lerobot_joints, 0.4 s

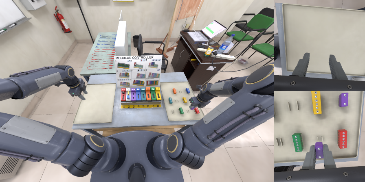R joints 22 20 -20 112 -14 37 -29, 336 -441 87, 0 0 -100, 1 -100 0, 15. L joints 47 19 37 103 -36 62 -84, 412 357 181, 0 0 -100, 100 0 0, 42. Torso joints 526. Base. Head -2 54. Camera 45 -3 729, 58 -2 -81, -4 -100 0
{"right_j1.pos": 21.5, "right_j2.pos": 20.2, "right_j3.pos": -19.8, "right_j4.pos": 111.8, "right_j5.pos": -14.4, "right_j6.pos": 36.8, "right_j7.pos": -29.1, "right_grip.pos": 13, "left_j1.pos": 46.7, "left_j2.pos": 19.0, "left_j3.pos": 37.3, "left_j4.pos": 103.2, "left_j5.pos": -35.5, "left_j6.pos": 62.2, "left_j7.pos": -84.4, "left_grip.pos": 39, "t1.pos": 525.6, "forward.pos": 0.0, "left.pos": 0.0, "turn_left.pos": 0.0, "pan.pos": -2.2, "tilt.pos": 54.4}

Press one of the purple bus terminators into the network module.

{"right_j1.pos": 6.3, "right_j2.pos": 11.6, "right_j3.pos": -17.6, "right_j4.pos": 114.0, "right_j5.pos": -19.5, "right_j6.pos": 48.4, "right_j7.pos": -10.9, "right_grip.pos": 0, "left_j1.pos": 46.7, "left_j2.pos": 19.0, "left_j3.pos": 37.3, "left_j4.pos": 103.2, "left_j5.pos": -35.6, "left_j6.pos": 62.2, "left_j7.pos": -84.3, "left_grip.pos": 39, "t1.pos": 525.5, "forward.pos": 0.0, "left.pos": 0.0, "turn_left.pos": 0.0, "pan.pos": -2.2, "tilt.pos": 54.4}
